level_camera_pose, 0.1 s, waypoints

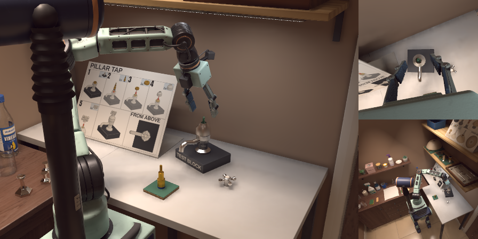R 80 489 1239, 25 91 33, 80 -1 -60, 75. Base. Camera 689, 0 39 92, 100 0 0
R520622560525591533580499440075 B500500500

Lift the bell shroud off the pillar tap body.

R520622561525591534580500440075
